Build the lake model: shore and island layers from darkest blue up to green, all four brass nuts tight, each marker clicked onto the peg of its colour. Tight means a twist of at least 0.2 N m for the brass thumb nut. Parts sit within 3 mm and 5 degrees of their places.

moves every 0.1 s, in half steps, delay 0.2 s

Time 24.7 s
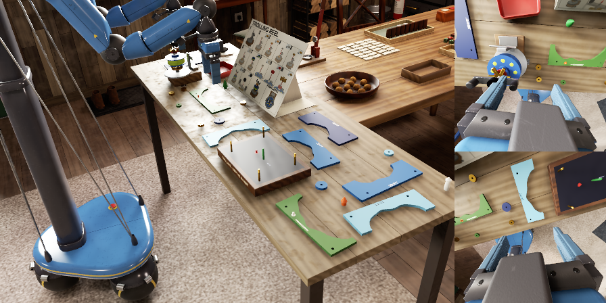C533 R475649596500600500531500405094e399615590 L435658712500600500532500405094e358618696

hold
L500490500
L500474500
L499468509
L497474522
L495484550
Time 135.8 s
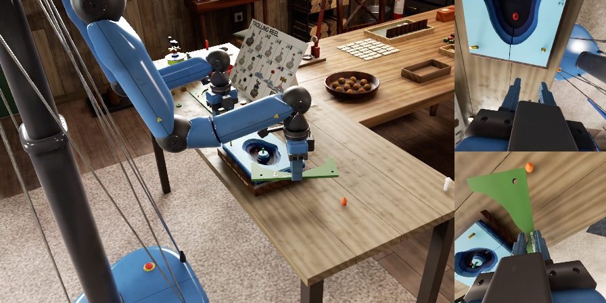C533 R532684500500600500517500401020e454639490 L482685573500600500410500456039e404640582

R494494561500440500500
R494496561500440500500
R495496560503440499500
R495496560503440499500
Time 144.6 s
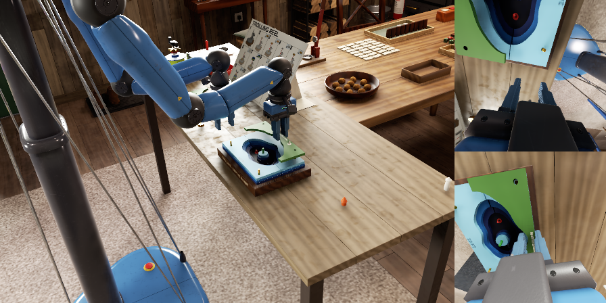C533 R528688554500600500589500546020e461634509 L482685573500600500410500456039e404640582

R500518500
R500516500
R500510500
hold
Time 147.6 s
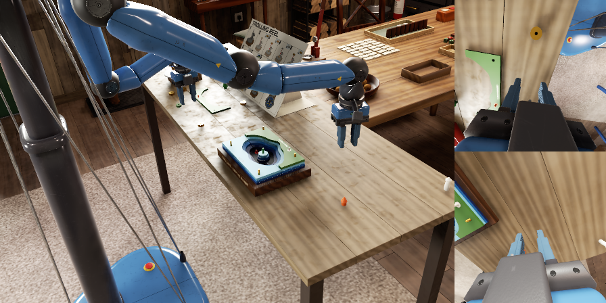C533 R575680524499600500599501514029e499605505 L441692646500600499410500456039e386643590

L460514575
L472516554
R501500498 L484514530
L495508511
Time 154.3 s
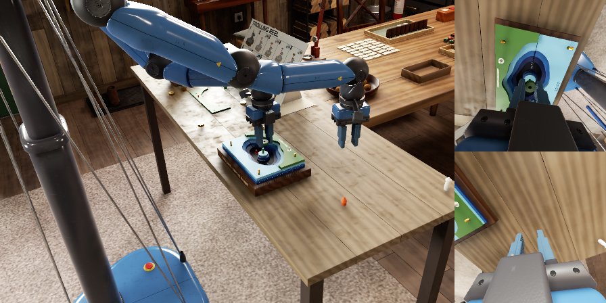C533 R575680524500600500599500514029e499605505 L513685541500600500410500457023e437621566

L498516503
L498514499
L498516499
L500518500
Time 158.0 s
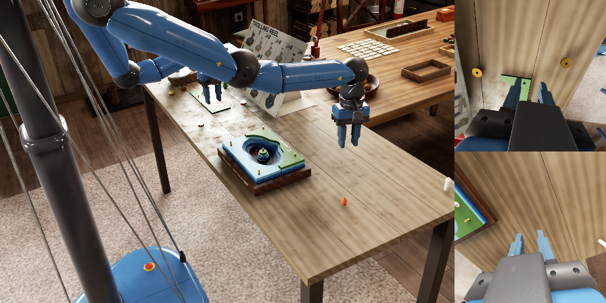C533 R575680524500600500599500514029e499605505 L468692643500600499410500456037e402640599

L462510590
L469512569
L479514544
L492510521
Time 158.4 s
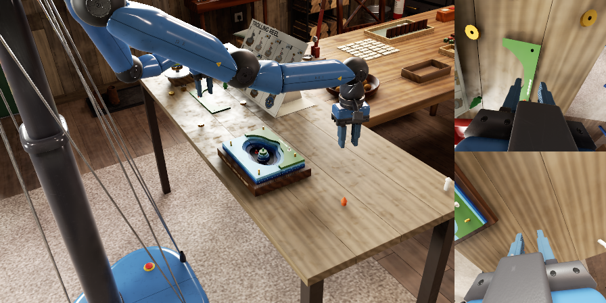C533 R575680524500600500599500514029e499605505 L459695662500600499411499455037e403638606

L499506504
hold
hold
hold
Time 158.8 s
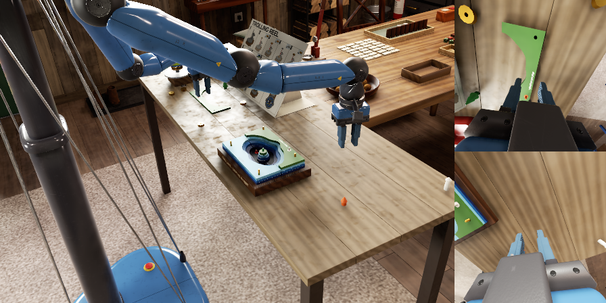C533 R575680524500600500599500514029e499605505 L458696664499600500411499455037e403638607

hold
hold
L500516500
L500532500
L500540500
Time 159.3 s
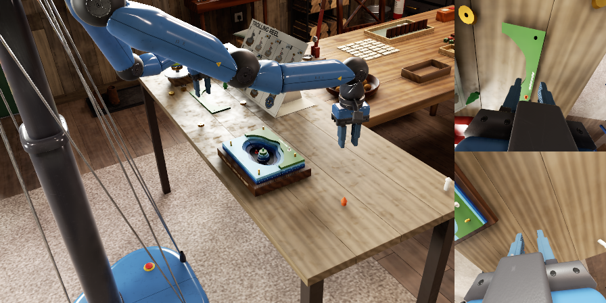C533 R575680524500600500599500514029e499605505 L458698664500600500411499455037e403638607

L500540500
L500530500
L500518500
L500508500
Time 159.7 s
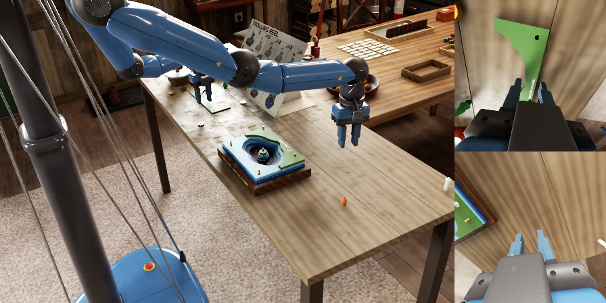C533 R575680524500600500599500514029e499605505 L458706664499600500411499455037e404637608

hold
hold
L500500500500500500463
hold
L500498500
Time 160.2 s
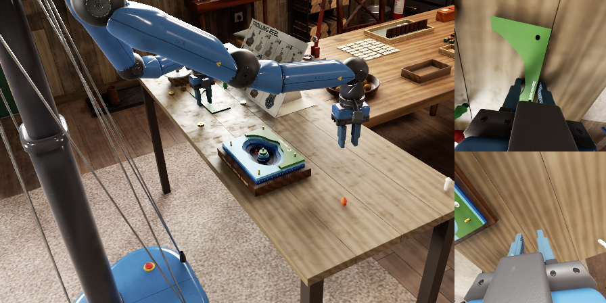C533 R575680524500600500599500514029e499605505 L459707664499600500411499455037e404637608

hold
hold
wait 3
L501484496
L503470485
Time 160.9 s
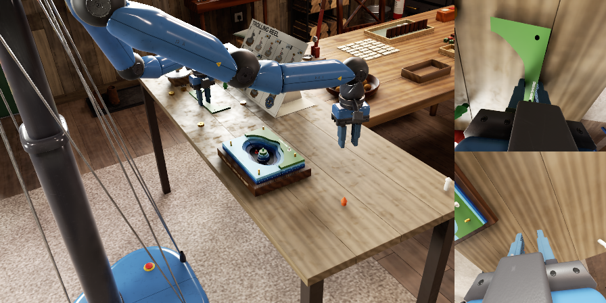C533 R575680524500600500599500514029e499605505 L459707664499600500411499455024e404637608

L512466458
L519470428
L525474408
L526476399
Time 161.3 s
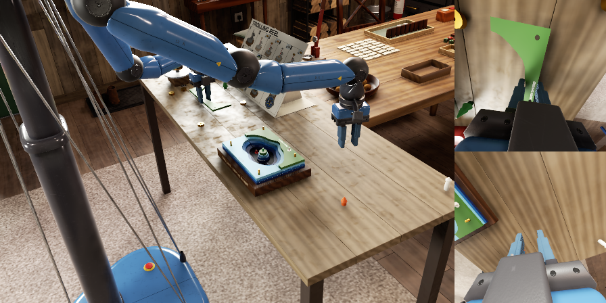C533 R575680524500600500599500514029e499605505 L461701658500600500411500455024e401639603

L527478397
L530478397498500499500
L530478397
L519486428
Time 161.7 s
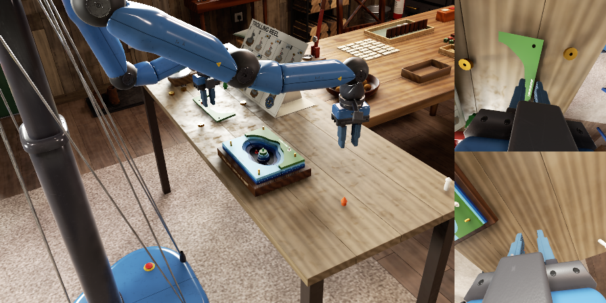C533 R575680524500600500599500514029e499605505 L468695633500600501411500455000e398641594

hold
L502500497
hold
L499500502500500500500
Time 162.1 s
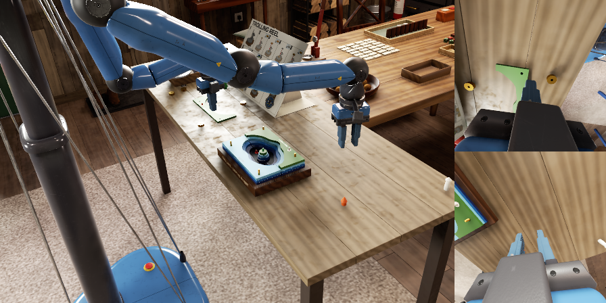C533 R575680524500600500599500514029e499605505 L470694624500600500411500455000e398642592

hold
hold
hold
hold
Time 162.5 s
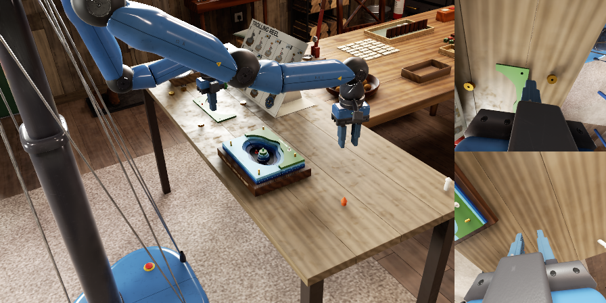C533 R575680524500600500599500514029e499605505 L470694624500600500411500455000e397642592

L494500520500500500537
L488498542
L480498567500498500500
L476502583500496500500
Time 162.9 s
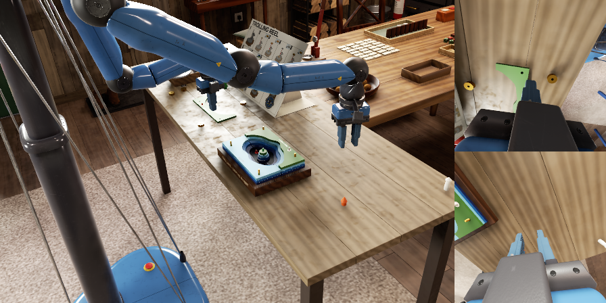C533 R575680524500600500599500514029e499605505 L469694627500600500411500455000e398641593

L478506577
L484510555
L492510529
L497508508
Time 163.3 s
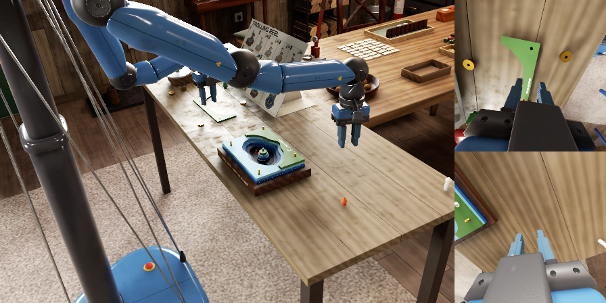C533 R575680524500600500599500514029e499605505 L465695643500600500412500453037e399640598

hold
hold
hold
hold
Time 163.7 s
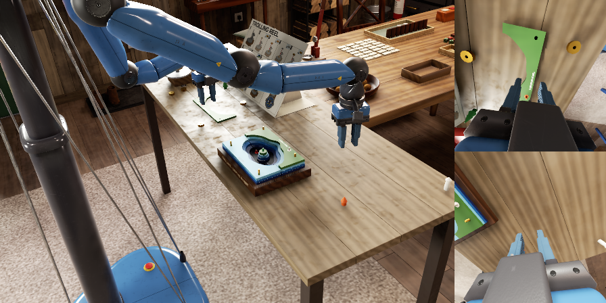C533 R575680524500600500599500514029e499605505 L464696645500600500411500454037e400640598

hold
L498516499
L498534499
L498542499
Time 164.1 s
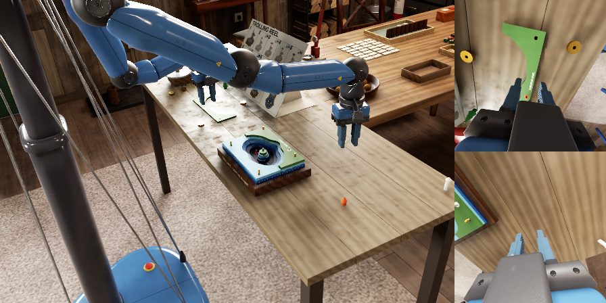C533 R575680524500600500599500514029e499605505 L464697645500600500411500454037e399640598

L500540500
L500530500
L500520500
hold
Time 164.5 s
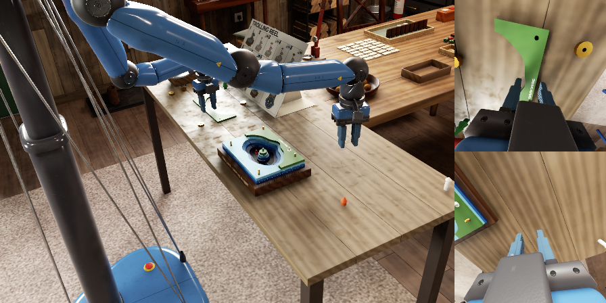C533 R575680524500600500599500514029e499605505 L464706645500600500411500454037e400640598

hold
L500500500500498500463
hold
hold
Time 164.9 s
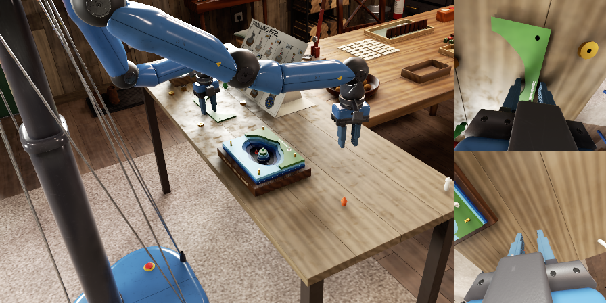C533 R575680524500600500599500514029e499605505 L464707645500600500412500453037e400640598

hold
hold
hold
L498498499
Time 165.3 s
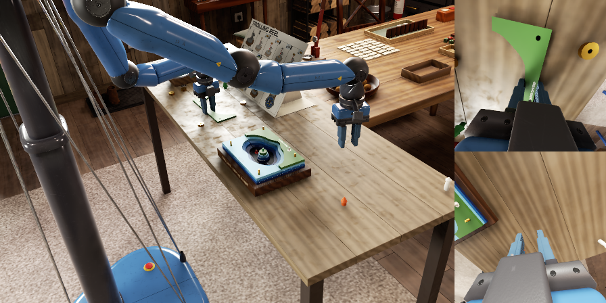C533 R575680524500600500599500514029e499605505 L464707645500600500412500453024e400640598

hold
hold
L501484498
L502470490
L509468462
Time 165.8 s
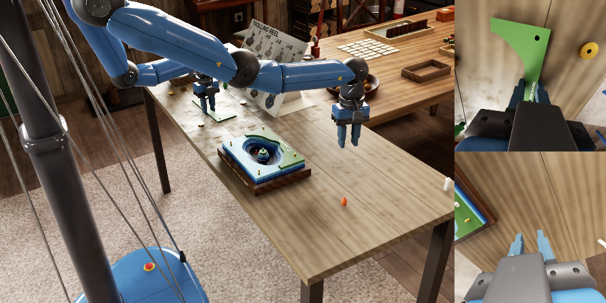C533 R575680524500600500599500514029e499605505 L464705645500600500412500453024e400640598

L518470435500502500500
L525470415
L527472405
L527474402
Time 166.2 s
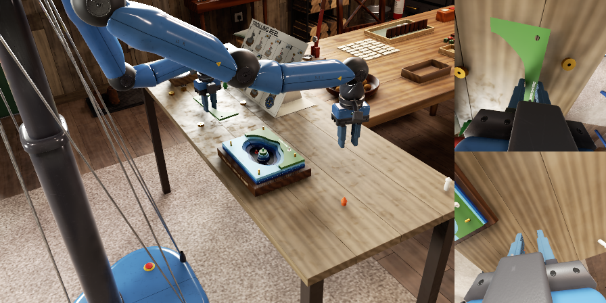C533 R575680524500600500599500514029e499605505 L468699632500600501412500453024e398641593

L527476402498502499500
L528476403
L528476403
L530476401
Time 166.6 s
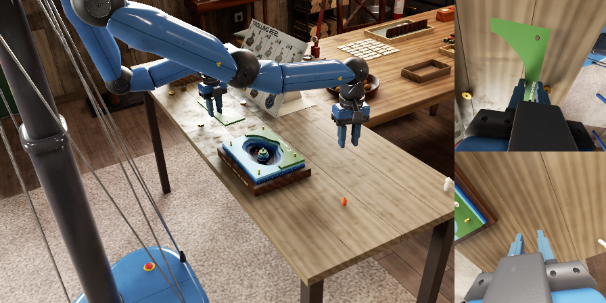C533 R575680524500600500599500514029e499605505 L475693608500600501411501454024e397642589

L528476400
L530476401
L530478401
L530480401
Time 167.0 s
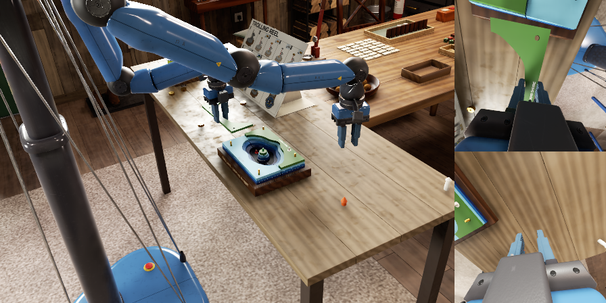C533 R575680524500600500599500514029e499605505 L481688586500600501411501454024e401641585

L530482401498502499500
L528484400
L528486400499502502500
L530488401
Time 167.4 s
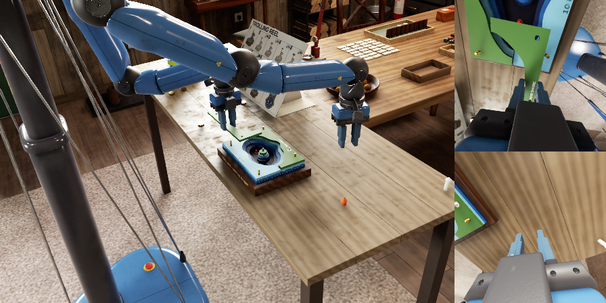C533 R575680524500600500599500514029e499605505 L487685567500600500411501455024e409639579

L531490400
L528494400
L526500406498502499500
L521508427
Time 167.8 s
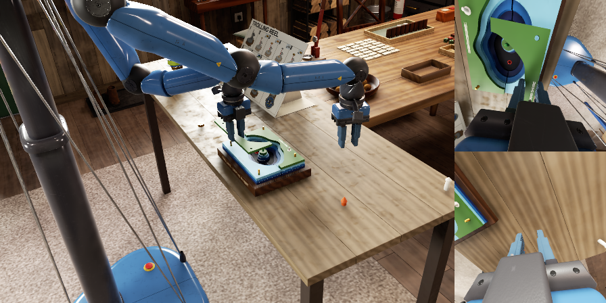C533 R575680524500600500599500514029e499605505 L494683542499600500410500456024e419634570

L514512451
L506510477
L502508494
hold
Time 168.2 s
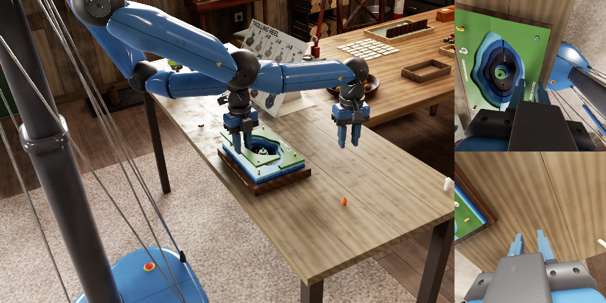C533 R575680524500600500599500514029e499605505 L497685533500600500410500456024e424630565

hold
hold
hold
hold
L499506502500502500500
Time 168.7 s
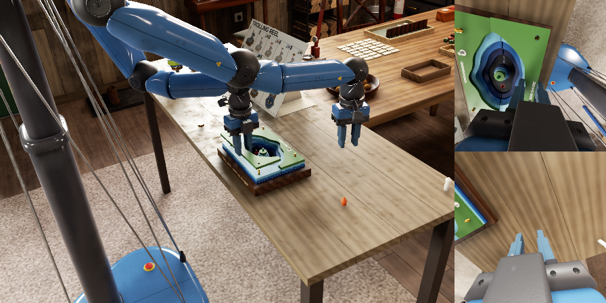C533 R575680524500600500599500514029e499605505 L497686533500600500410500456024e424630565

L499512502500504500500
L500514500
L500514500
L500514500
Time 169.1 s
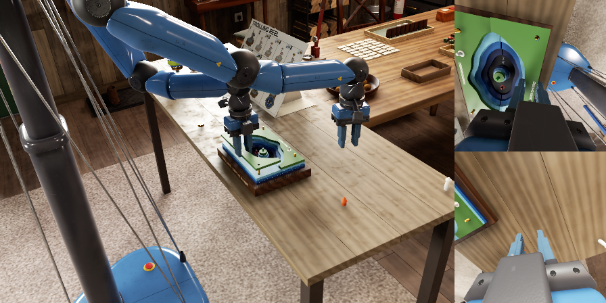C533 R575680524500600500599500514029e499605505 L497688533500600500409500458024e424630565

L498518499
L498518499
L500516500
L500510500
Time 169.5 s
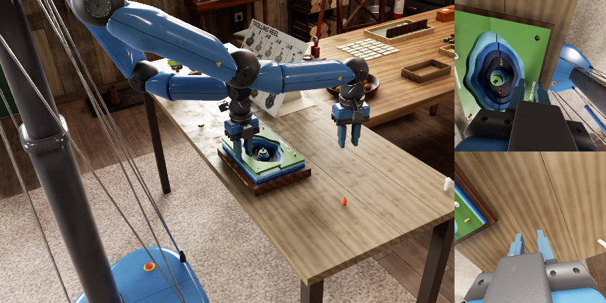C533 R575680524500600500599500514029e499605505 L497692533500600500409500458024e424630565

hold
hold
L499500502500500500514
L499500502500500500509
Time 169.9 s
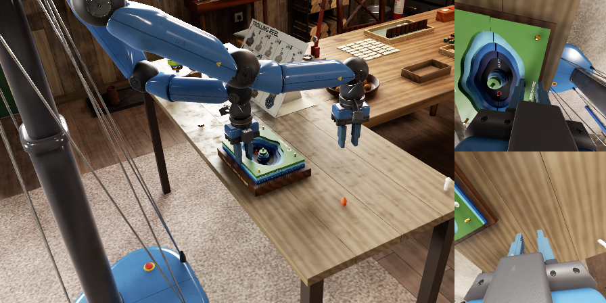C533 R575680524500600500599500514029e499605505 L497693533500600500409500458024e424630565

hold
hold
L500496500
L500482500
L499468502501500498506
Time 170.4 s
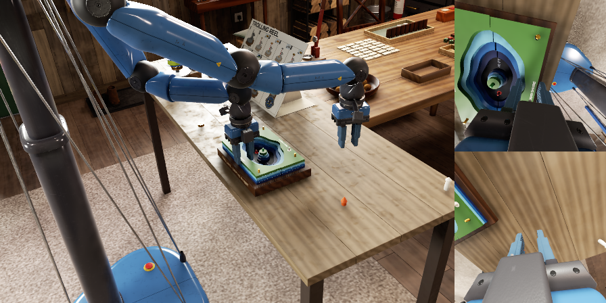C533 R575680524500600500599500514029e499605505 L497693533500600500409500458033e424630565

L489468519500494500500
R496498502500500500510 L478474543500486500500
R484498513 L467486569500476500500
R466500528500498500500 L457496590500468500500
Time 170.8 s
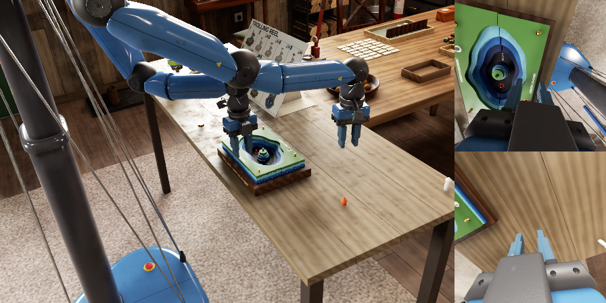C533 R575680524500600500599500514029e499605505 L495687537500600500412500453039e420633568

R445500544500496500500 L454502597500466500500
R427500556500496500500 L453504599500466500500
R418500565500494500500 L453504596502466501500
R417502567500494500500 L453504596502466501500
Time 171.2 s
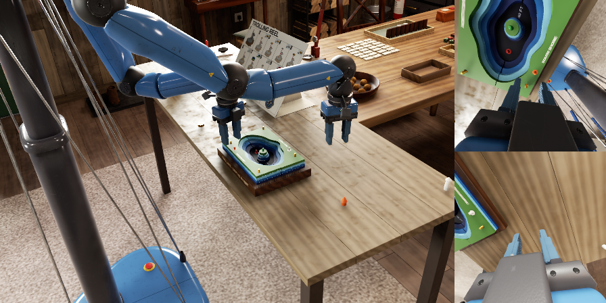C533 R564680533500600500599500516039e488617507 L485687558501600499426500433039e408639577

R416504566500494500500 L454506597500466500500
R416506566 L454506597500466500500
R417506567501496503500 L454506597502466501500
R417506567501494503500 L454506597502466501500
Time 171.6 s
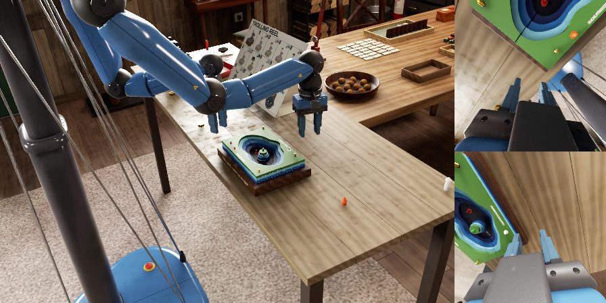C533 R545680547500600500598499520039e474627511 L475688579501600499446500416039e395642583

R417508567500494500500 L454504597502466501500
R417508564500494500500 L455504596502466501500
R417508564502494501500 L455506596502466501500
R418510565502494501500 L454506597502466501500
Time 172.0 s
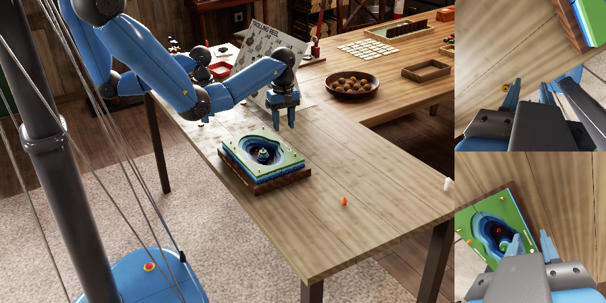C533 R526682562500600500597500525039e463632514 L464689601500600499470500405039e387643585

R418512565 L456504598500466500500
R418512565500496500500 L456504598500466500500
R418514565500494500500 L456506598502466501500
R417512567501494503500 L456506598504466501500
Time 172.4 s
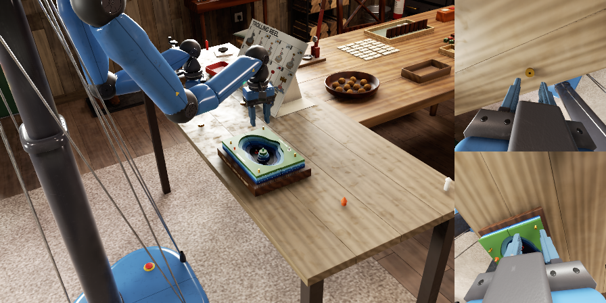C533 R506685578500600500596500529039e454634517 L453690625500600499499499400039e384643586

R418512565501494503500 L456504598503466499500
R418512565500494500500 L456504598502466501500
R418512565500496500500 L455504600502466501500
R418512565502496501500 L455504600502466501500
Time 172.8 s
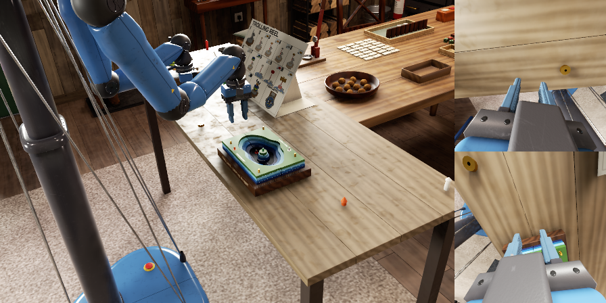C533 R490687591500600500595500533039e448633523 L444691644501600499522499402039e386643589

R418512565502494501500 L455504600502466501500
R418512565502494501500 L456504598502466501500
R420514566500494500500 L456504598502466501500
R423516561500494500500 L455504600502466501500
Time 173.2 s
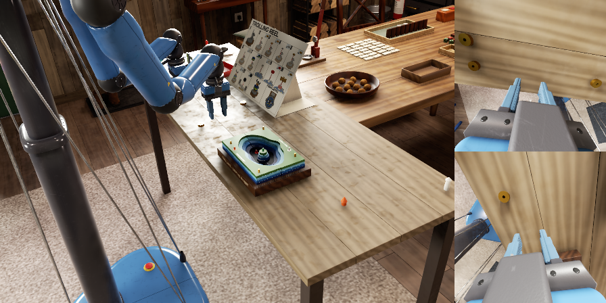C533 R469691607500600500593500537039e443631531 L432692668500600499550499413039e390642599

R440516548 L456506598500466500500
R458518532502498501500 L458508592500466500500
R480514515 L467510572502474501500
R495508504 L479512548502484501500
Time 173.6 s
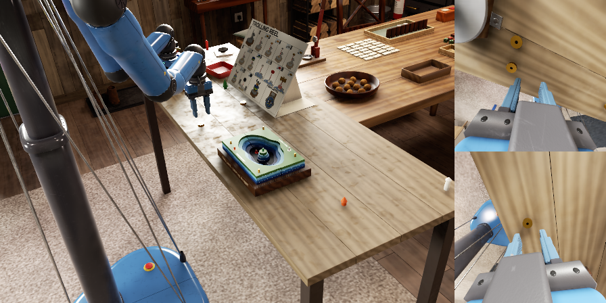C533 R458694616500600500592500539039e439626539 L423694686501600499568499427039e392638613

L490510525502492501500
R501500498 L498506506
L500504500
hold
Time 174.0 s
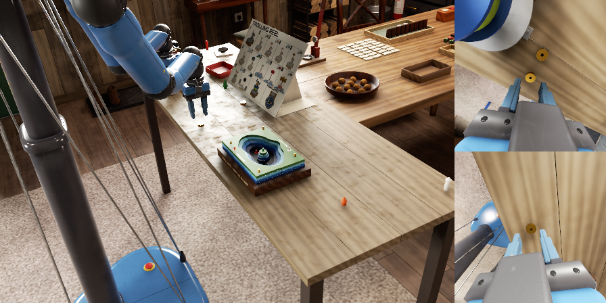C533 R457696617500600500592500539039e439626540 L420696693500600499574500432039e393636618

hold
L500498500
hold
hold
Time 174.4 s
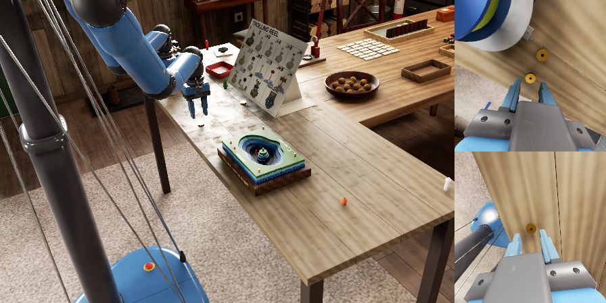C533 R457696617500600500592500539039e439626540 L420697693500600500574500432039e393636618

R500514500
R502530501
R502540501
R502540501
R500532500
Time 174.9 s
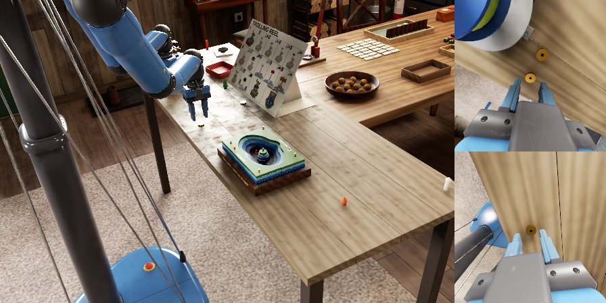C533 R457700617500600500592500539039e440624541 L420696693500600500574500432039e393636618

R500520500
R500508500
hold
hold
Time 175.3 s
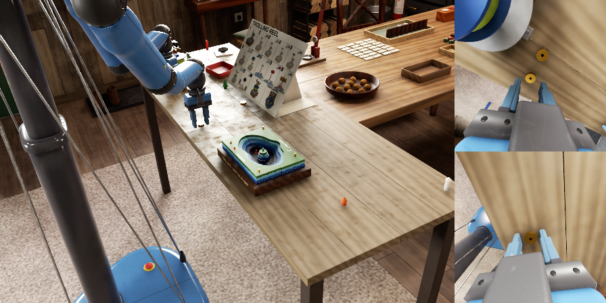C533 R457707617499600500592500539039e440623543 L420697693500600500574500432039e393636618

R500498500500500500461
hold
R500500500
hold
hold
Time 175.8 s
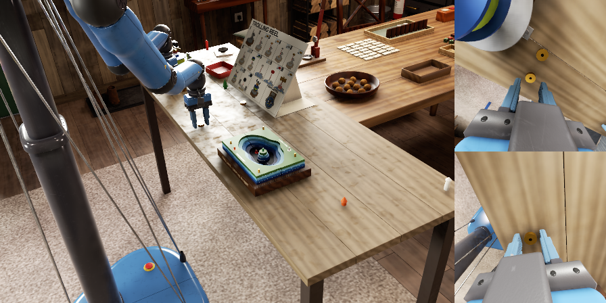C533 R457707617500600500592500539031e440623543 L420696693500600500574500432039e393636618

hold
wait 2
R502484497
R507470490500498500500
R525466471500488500500
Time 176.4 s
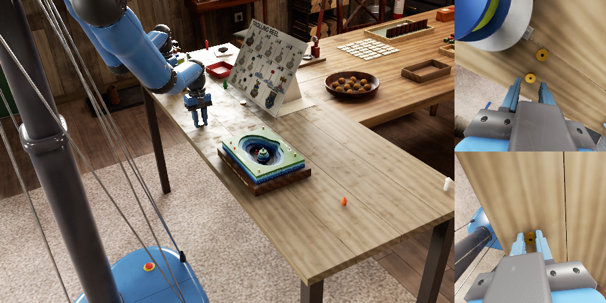C533 R457706617500600500592500539025e440624542 L420696693500600500574500432039e393636618

R543468449500478500500
R557470435500474500500
R566472426498470499500
R568472423498468499500
